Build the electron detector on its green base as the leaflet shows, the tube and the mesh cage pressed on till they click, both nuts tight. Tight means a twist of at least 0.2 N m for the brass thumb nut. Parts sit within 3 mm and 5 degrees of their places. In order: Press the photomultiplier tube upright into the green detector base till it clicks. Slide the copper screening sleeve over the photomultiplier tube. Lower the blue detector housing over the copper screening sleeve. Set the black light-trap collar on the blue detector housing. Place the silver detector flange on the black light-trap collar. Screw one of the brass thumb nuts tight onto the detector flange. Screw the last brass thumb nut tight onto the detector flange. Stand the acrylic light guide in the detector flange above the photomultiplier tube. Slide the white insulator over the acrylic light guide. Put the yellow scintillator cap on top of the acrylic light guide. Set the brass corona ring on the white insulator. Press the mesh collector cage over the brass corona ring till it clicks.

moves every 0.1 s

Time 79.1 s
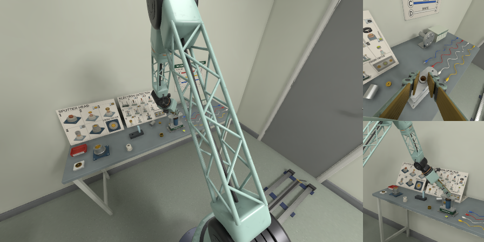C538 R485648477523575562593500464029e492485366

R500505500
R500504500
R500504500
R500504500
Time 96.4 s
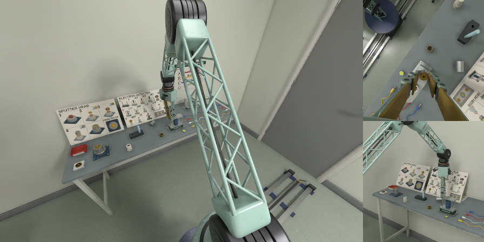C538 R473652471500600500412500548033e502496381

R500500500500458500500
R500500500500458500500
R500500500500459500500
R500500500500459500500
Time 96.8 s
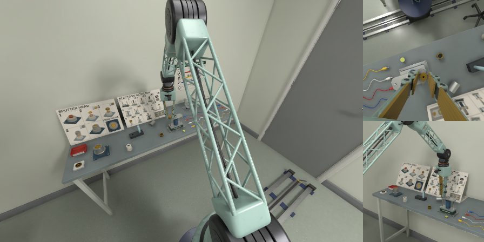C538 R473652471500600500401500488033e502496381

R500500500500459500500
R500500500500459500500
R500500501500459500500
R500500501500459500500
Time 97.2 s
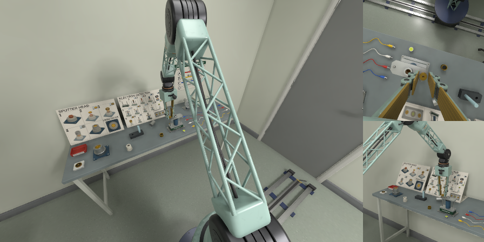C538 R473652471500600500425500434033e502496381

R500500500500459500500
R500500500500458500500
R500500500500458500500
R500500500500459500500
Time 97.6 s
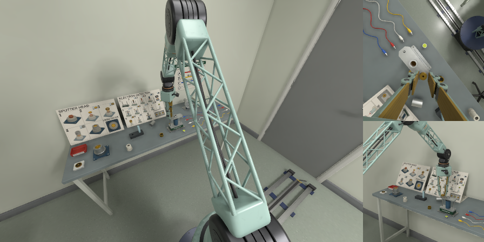C538 R473652471500600500477500403033e501496382

R500500500500459500500
R500500500500459500500
R500500500500459500500
R500500500500459500500
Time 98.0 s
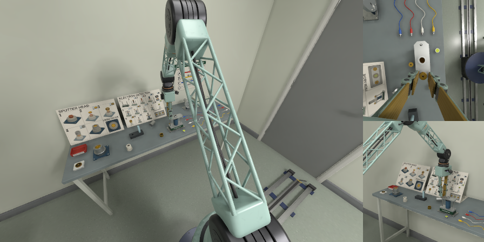C538 R473652471500600500536500407033e501496382

R500500500500458500500
R500500500500458500500
R500500500500459500500
R500500500500459500500
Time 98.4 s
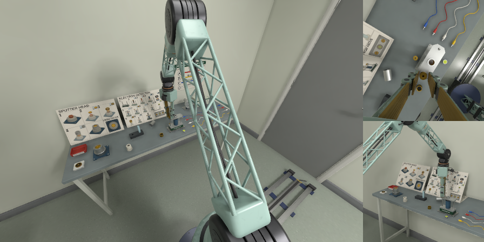C538 R473652471500600500583500445033e501496382

R500500500500459500500
R500500500500459500500
R500500500500461500500
R500500500500474500500
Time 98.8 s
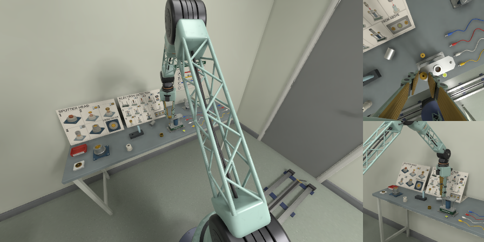C538 R473652471500600500600500499033e501496381

hold
hold
R500500500500500500467
hold
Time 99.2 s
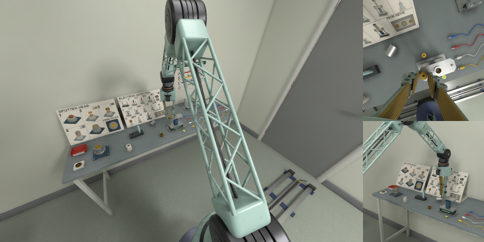C538 R473652471500600500600500503027e501496381

hold
hold
R500500500500502500500
R500500500500516500500
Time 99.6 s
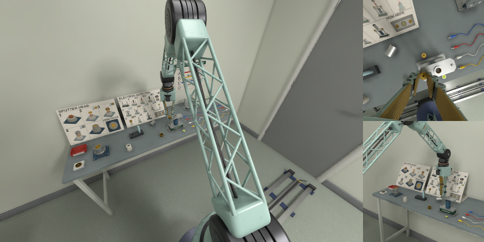C538 R473652471501600500600499500025e501496381

R500500500500532500500
R501500500500540500500
R501500500500541500500
R501500500500541500500
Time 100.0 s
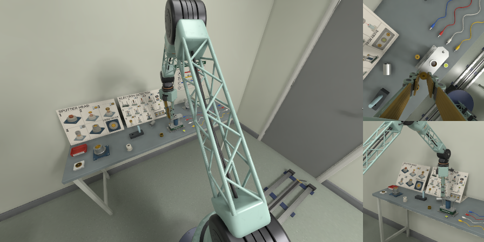C538 R473652471500600500584500445025e501496382

R501500500500541500500
R501500499500541500500
R501500499500542500500
R501500499500542500500
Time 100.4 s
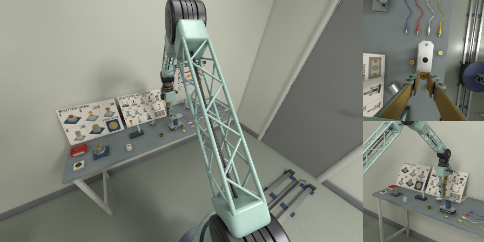C538 R473652471500600500537500407025e501496382

R501500499500541500500
R502500499500541500500
R502500499500542500500
R502500499500542500500
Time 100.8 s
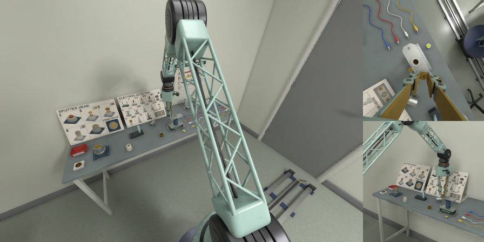C538 R473652471499600500477500403025e502496382

R501500498500541499500
R501500498500541499500
R501500498500541499500
R502500498500541500500
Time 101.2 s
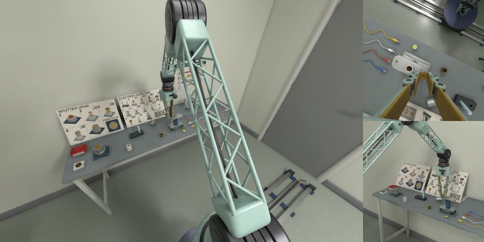C538 R473652472500600500426500432025e501496381

R501500498500541500500
R501500498499542500500
R501500498499542500500
R501500498499541500500
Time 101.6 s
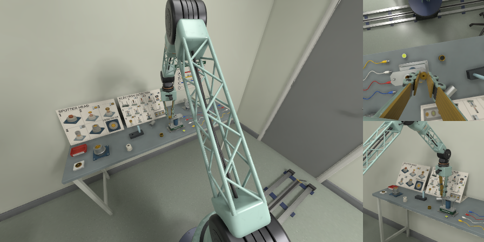C538 R473652472500600501401500487025e502496381

R501500498499541500500
R500500498499541500500
R500500498499541500500
R500500498500541500500
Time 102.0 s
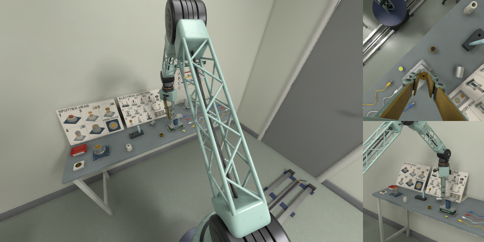C538 R473652472500600500411500546025e501496382

R500500498499542500500
R500500498500541500500
R500500498500541501500
R500500498500541501500
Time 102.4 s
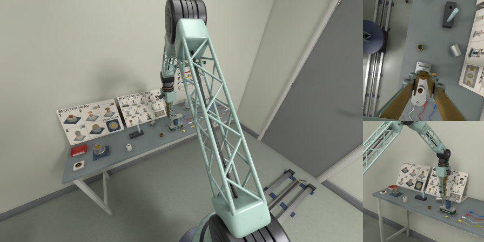C538 R473652471500600501453499588025e501496381

R500500498499542501500
R499500498499542500500
R499500499499542500500
R499500499500541501500
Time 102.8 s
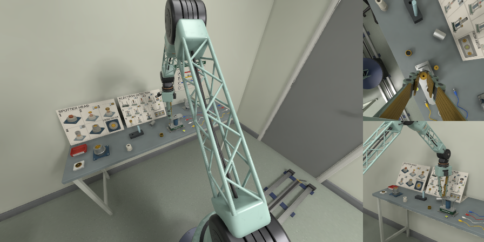C538 R473652471501600500513499599025e501496381

R500500499500541501500
R499500499500541501500
R499500499499542500500
R499500499500541500500
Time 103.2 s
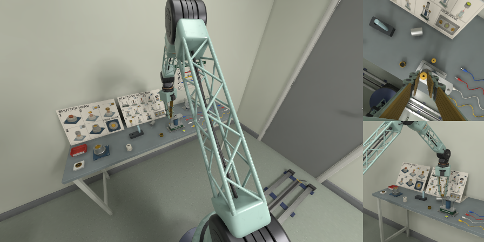C538 R473652471500600500567500574025e501496381

R500500499500537500500
R500500499500523501500
hold
hold
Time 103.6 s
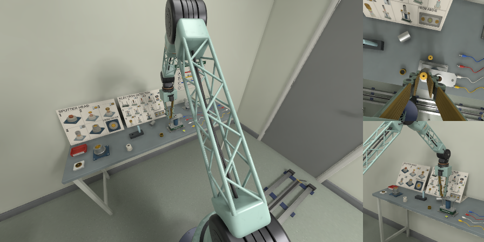C538 R473652471500600501585500553025e502496381

R500500500500500500510
R500500500500500500508
hold
hold
hold
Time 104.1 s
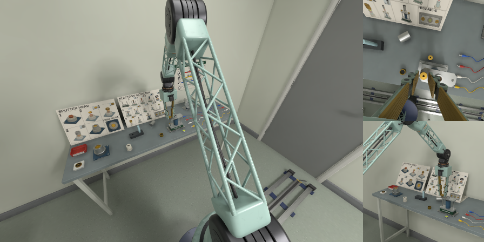C538 R473652471500600501585500553033e501496381

R500500500500489500500
R500500500500473500500
R500500500500462500500
R500500500500458500500
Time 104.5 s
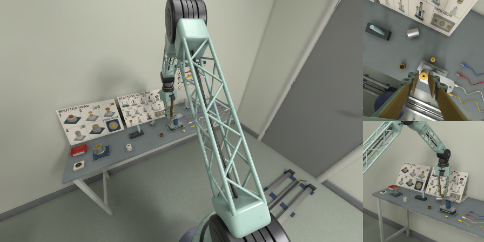C538 R473652471500600501563500577033e502496381

R500500500500458500500
R500500500500459500500
R500500500500459500500
R500500500500459500500
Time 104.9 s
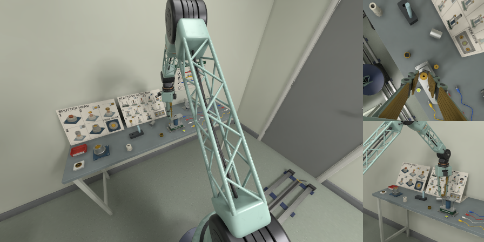C538 R473652471499600501507499600033e502496381

R500500500500459499500
R500500500500458499500
R500500500500458500500
R500500500500459500500
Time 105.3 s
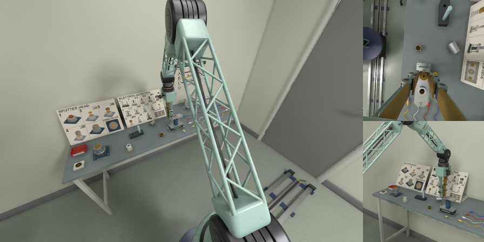C538 R473652471500600500448500586033e502496381

R500500500500459500500
R499500500500459500500
R500500500500459500500
R500500500500459500500
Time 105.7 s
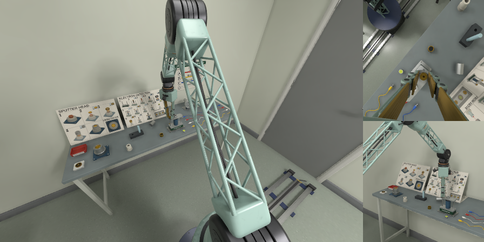C538 R473652471500600500409499541033e502496381

R500500500500459500500
R500500500500459499500
R500500500500458499500
R500500500500458500500
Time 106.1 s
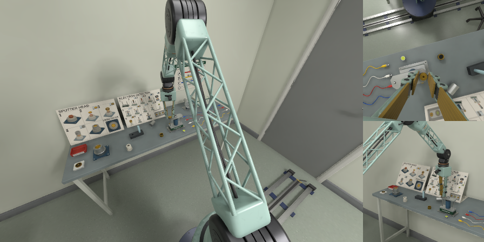C538 R473652471500600500402500481033e501496381

R500500500500459500500
R500500500500459500500
R500500500500459500500
R501500500500459500500
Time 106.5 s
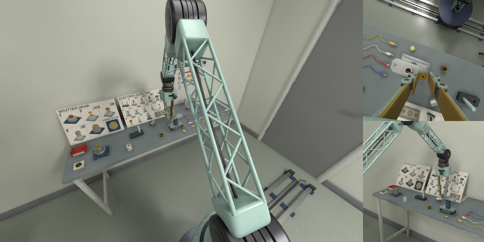C538 R473652471500600500430500429033e501496381

R500500500500459500500
R500500500500459500500
R500500500500458500500
R500500500500459500500
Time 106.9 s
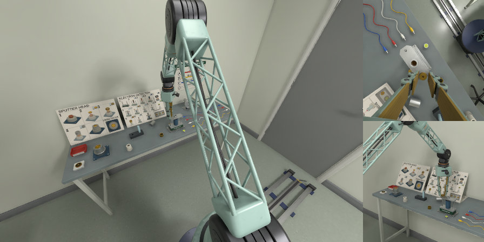C538 R473652471500600500483500401033e502496382

R500500500500459500500
R500500500500459500500
R500500500500458500500
R500500500500459500500
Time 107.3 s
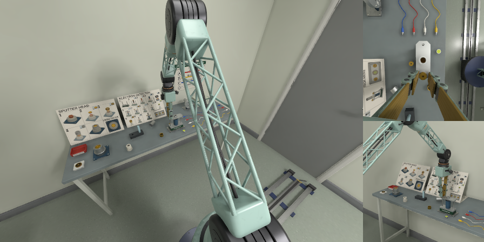C538 R473652471500600500543500410033e502496382

R500500500500459500500
R500500500500459500500
R500500500500459500500
R500500500500458500500
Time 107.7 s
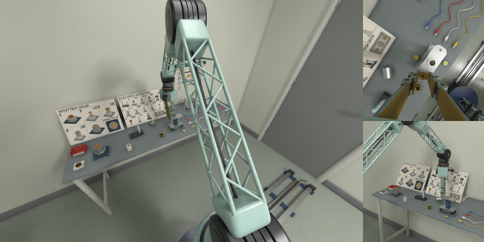C538 R473652471500600500587500450033e501496382

R500500500500458500500
R500500500500460500500
R500500500500473500500
R500500500500489500500
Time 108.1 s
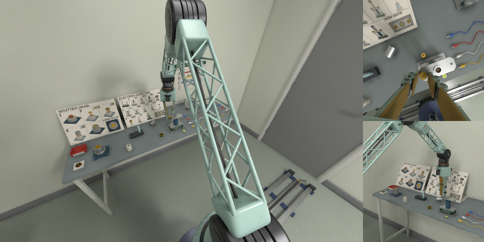C538 R473652471500600500600500502033e501496382

R500500500500498500500
R500500500500500500467
hold
hold
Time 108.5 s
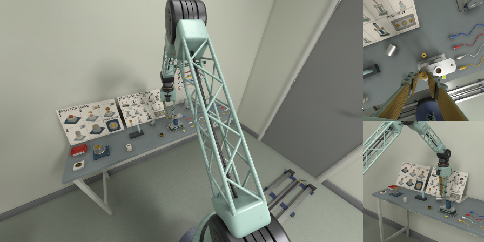C538 R473652471500600500600500504030e501496382

hold
hold
hold
R500500500500501500500
R500500500500514500500
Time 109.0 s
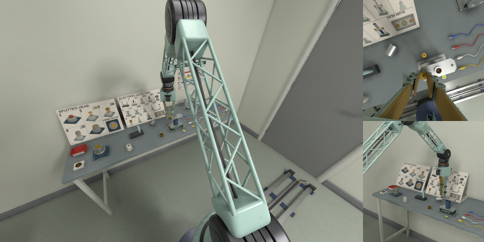C538 R473652471500600500600500503025e501496382

R500500500501530500500
R500500500501540500500
R501500500500541500500
R501500501499541500500
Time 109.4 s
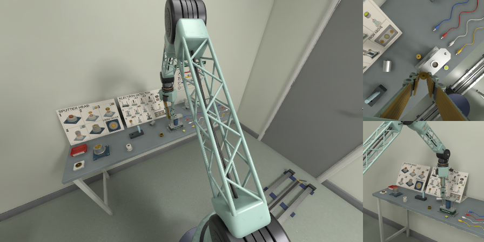C538 R473652471500600501589500454025e501496381

R501500500500541500500
R501500500501542500500
R501500500500542500500
R502499500499541500500
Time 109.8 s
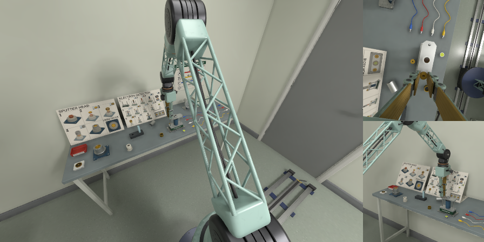C538 R473652471500600500546500411025e501496381

R502499499500541500500
R502499499500542499500
R502499499500542500500
R502499499499542500500
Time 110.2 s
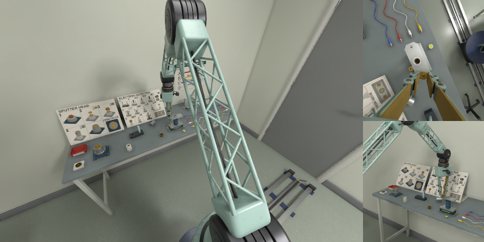C538 R473652471500600501487501401025e501496381

R502499499499541500500
R502499498499541499500
R502499498500541499500
R502499498499542500500
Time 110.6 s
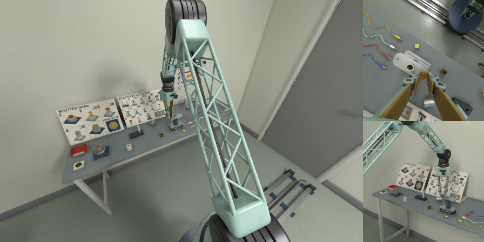C538 R473652472500600501433500426025e501496381

R502499498499542500500
R501499498499542500500
R501499498499541499500
R501499498499541500500
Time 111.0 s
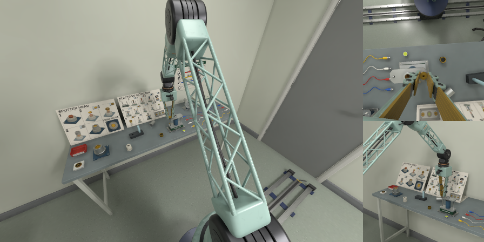C538 R473652472500600501402500478025e501496382

R501499498499541500500
R501499498499541500500
R500499498499541500500
R500499498500542500500
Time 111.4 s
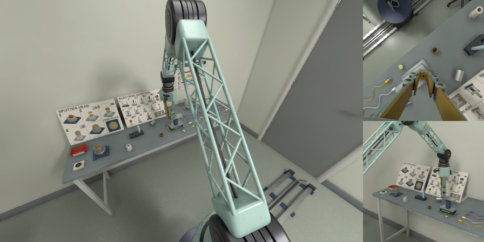C538 R473652472500600500407500537025e501496382

R500499498500542500500
R500499498499542501500
R500499498499541501500
R500499498499541501500
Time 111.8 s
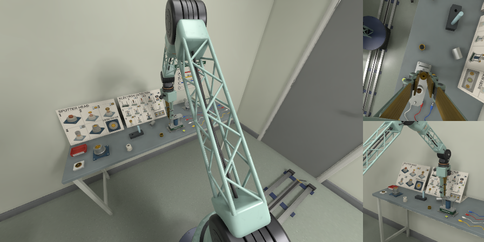C538 R473652471500600500446500584025e502496382

R500499498500541500500
R500499498500542500500
R499499498500541500500
R499499499500541501500
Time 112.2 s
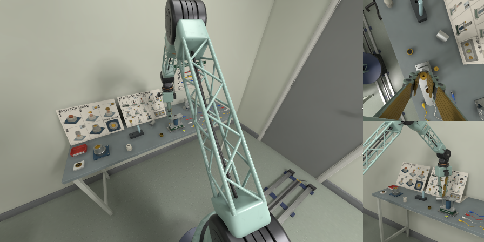C538 R473652471501600501496499600025e501496381

R499499499500541501500
R500499499500542501500
R499499499500542500500
R500499499500541500500
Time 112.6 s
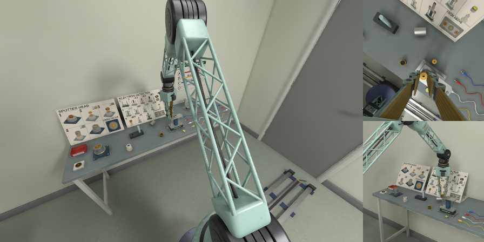C538 R473653471500600501560499580025e501496381

R499499499500538500500
R500499500500524501500
R500499500500509500500
R500499500500502500500
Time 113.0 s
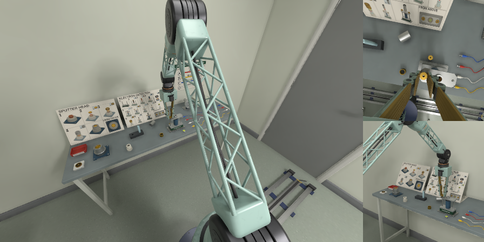C538 R473653471500600501585500553025e501496381

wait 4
R500498500
hold
hold
R500498500500500500510
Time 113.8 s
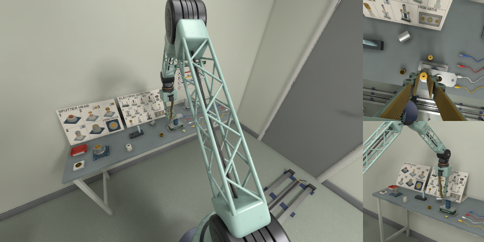C538 R473652471500600500585500552025e501496381

R500498500500500500508
hold
hold
R500501500500490500500
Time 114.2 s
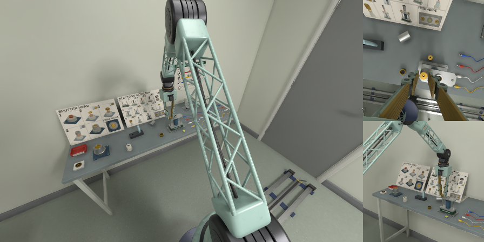C538 R473652471500600500585500553033e501496381

R500500499500474500500
R500500499500463500500
R500500500500459500500
R500501500500459500500
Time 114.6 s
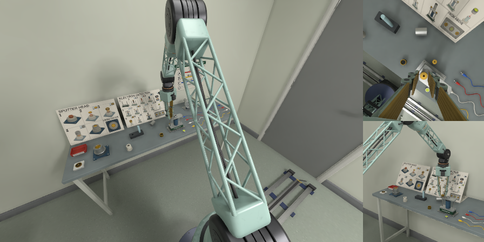C538 R473652471500600501545499589033e502496381

R500500500500459500500
R500500500500458500500
R500500500500458500500
R500500500499459500500
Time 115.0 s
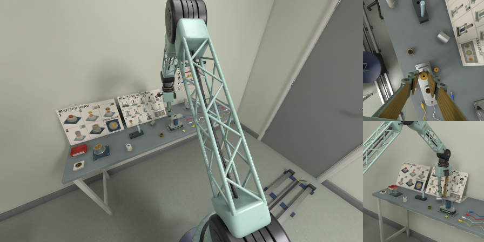C538 R473652471500600501486499599033e502496381

R500500500500459500500
R500500500500459500500
R500500500500459500500
R500500500500458500500
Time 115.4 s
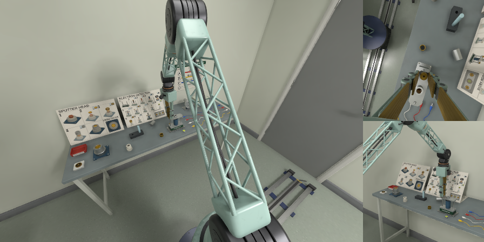C538 R473652471500600500432500574033e502496381

R500500500500458500500
R500499500500459500500
R500500501500459500500
R500500500500459500500
